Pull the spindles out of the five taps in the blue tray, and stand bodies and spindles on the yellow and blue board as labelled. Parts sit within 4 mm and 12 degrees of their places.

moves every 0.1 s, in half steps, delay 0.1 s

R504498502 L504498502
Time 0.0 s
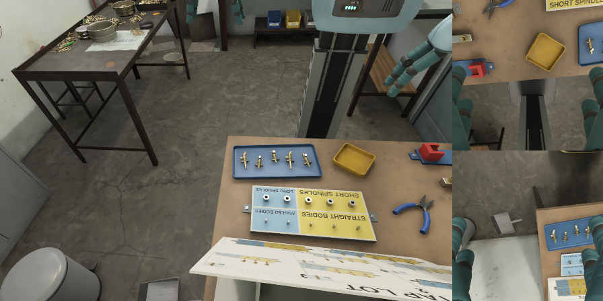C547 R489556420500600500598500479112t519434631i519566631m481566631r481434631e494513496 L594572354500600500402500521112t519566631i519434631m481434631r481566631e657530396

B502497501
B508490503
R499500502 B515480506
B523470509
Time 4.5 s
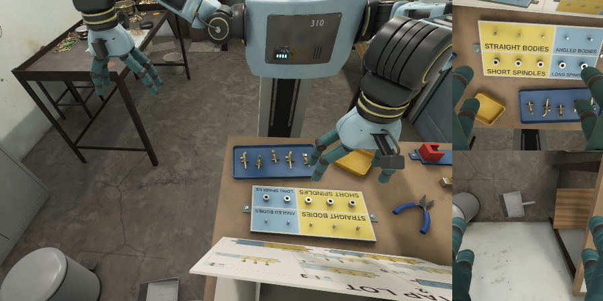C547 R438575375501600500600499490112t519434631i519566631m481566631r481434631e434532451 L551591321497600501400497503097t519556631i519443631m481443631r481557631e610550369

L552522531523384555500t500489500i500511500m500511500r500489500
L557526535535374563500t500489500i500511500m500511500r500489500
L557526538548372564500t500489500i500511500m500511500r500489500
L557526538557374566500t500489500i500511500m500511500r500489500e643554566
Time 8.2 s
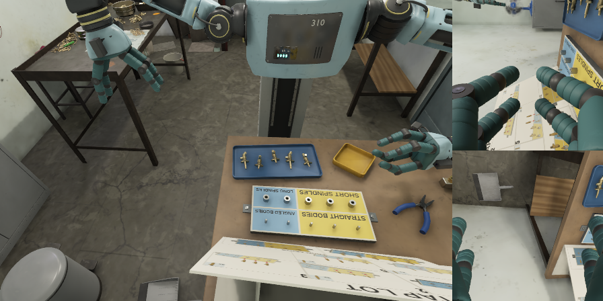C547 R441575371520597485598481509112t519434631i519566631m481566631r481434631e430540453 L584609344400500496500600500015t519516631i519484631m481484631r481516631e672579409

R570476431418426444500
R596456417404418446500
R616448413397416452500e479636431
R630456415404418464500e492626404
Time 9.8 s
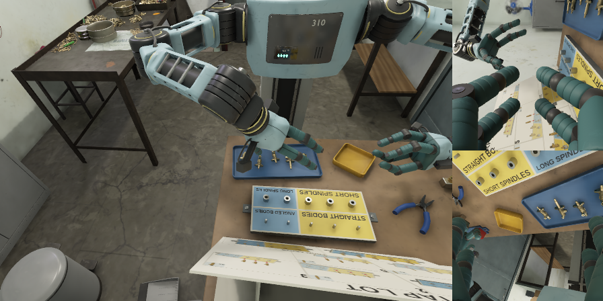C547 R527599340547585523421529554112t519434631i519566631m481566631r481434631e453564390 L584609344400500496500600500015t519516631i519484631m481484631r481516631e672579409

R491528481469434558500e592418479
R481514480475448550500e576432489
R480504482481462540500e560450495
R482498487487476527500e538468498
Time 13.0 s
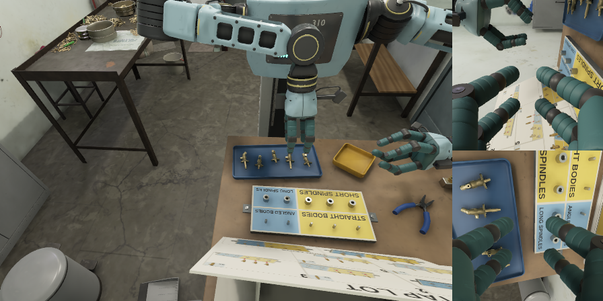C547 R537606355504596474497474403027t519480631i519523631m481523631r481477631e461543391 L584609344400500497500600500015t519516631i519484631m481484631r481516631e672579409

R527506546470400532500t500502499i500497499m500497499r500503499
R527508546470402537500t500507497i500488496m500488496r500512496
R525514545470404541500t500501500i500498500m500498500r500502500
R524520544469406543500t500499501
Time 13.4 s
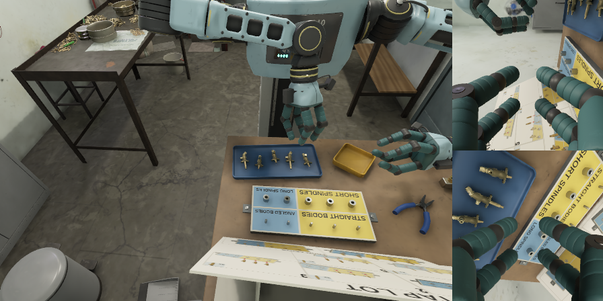C547 R541607361506592461551464422017t519484630i519517630m481517630r481483630e463541391 L584609344400500497500600500015t519516631i519484631m481484631r481516631e672579408

R523524541470406546500 L497498501
R524526540468408549500
R524528540469412552500
R523532537469418552500e571472495
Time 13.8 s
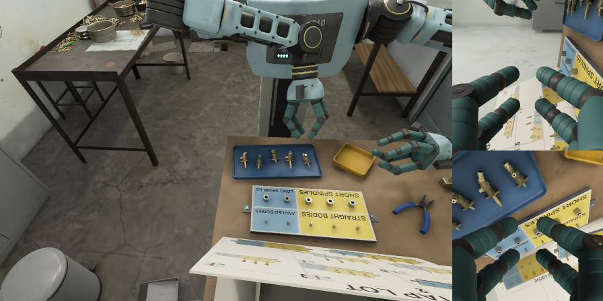C547 R545611367507586449589472465017t519483631i519516631m481516631r481484631e469538390 L584609344400500497500600500015t519516631i519484631m481484631r481516631e672579408

R520538529474432545500 L498498504
R514546517480448535500
R508554506487466523500
R504558495
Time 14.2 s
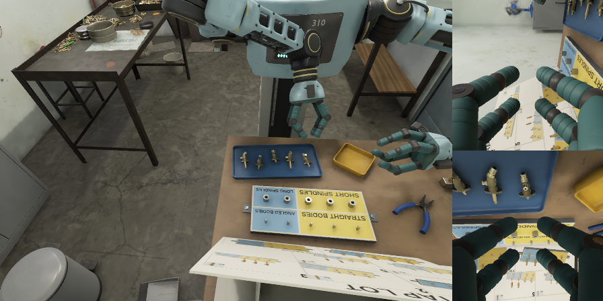C547 R549616371508579440600495506017t519483631i519517631m481517631r481483631e480535389 L584609344400500497500600500015t519516631i519484631m481484631r481516631e672579408

R500554491
R500542491
R498526495
hold
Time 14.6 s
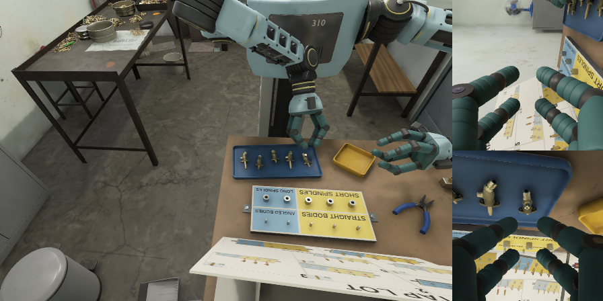C547 R549625370509578438599500514018t519483631i519517631m481517631r481483631e485538386 L584609344400500497500600500015t519516631i519484631m481484631r481516631e672579408

R499504502
hold
hold
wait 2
L497498501
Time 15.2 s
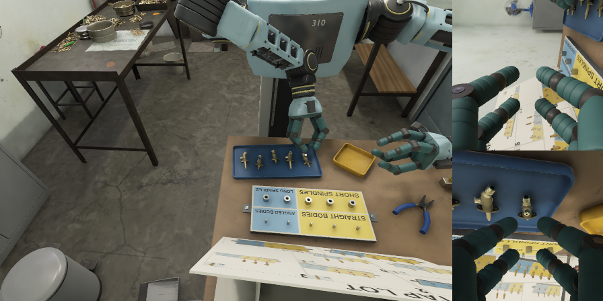C547 R549627370509578438599500514018t519483631i519517631m481517631r481483631e485539386 L584609344400500497500600500015t519516631i519484631m481484631r481516631e672579408

hold
L497498503
L497498503
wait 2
R497508497
R498518490500498500500
R498524486
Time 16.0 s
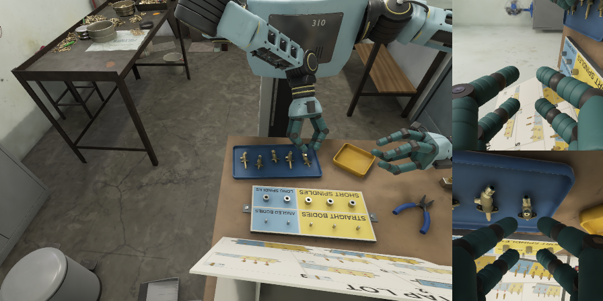C547 R549627369509578438599500514018t519483631i519517631m481517631r481483631e485539386 L583609344400500497500600500015t519516631i519484631m481484631r481516631e672579408

R498526486
R499522488501498498500
R498520490
hold
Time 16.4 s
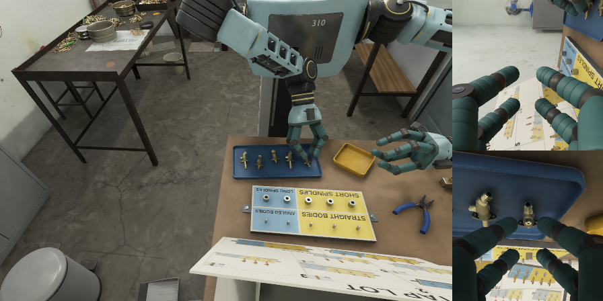C547 R549631367509578438599500515018t519483631i519517631m481517631r481483631e486541385 L583609344400500497500600500015t519516631i519484631m481484631r481516631e672579408

hold
hold
R499500502
Rt500505500i500495500m500495500r500505500
hold
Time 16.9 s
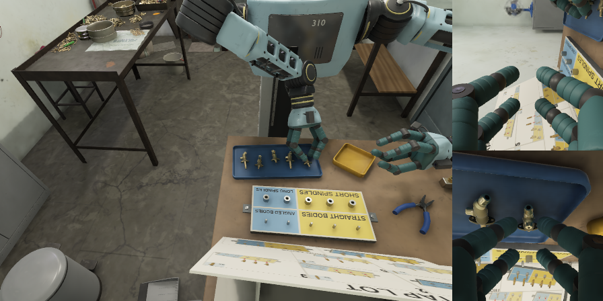C547 R549632366510578439599499515017t519483631i519517631m481517631r481483631e486542384 L583609344400500497500600500015t519516631i519484631m481484631r481516631e672579408

Rt500505500i500495500m500495500
Rt500505500i500495500m500495500r500505500
Rt500505500i500495500m500495500r500505500
Rt500505500i500495500m500495500r500505500
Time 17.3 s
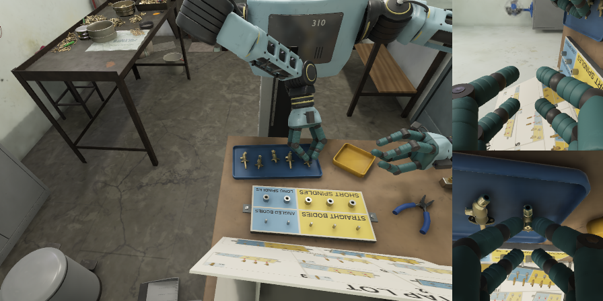C547 R549632366510578439599499515006t519490631i519511631m481511631r481489631e486542384 L583609344400500497500600500015t519516631i519484631m481484631r481516631e672579408

Rt500499500i500500499m500495500r500505500
Rt500502499i500497498m500499499r500501499
Rt500505497i500492496m500495497r500505497
Rt500508496i500488495m500491495r500509495
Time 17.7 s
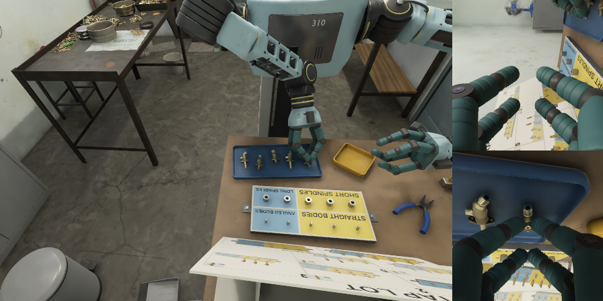C547 R549632366510578439599499515004t519490631i519511631m481507631r481493631e486542384 L583609344400500497500600500015t519516631i519484631m481484631r481516631e672579408

Rt500508497i500489496
Rt500507498
Rt500506498m500493497r500507497
Ri500489496
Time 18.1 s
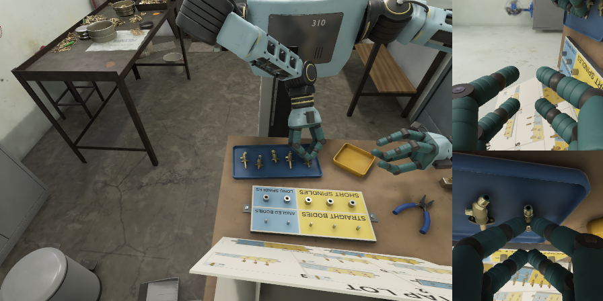C547 R549632366510578439599499515002t519492631i519510631m481506630r481494630e486542384 L583609344400500497500600500015t519516631i519484631m481484631r481516631e672579408

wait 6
R499496502
R499490502
R499478502
R497464503
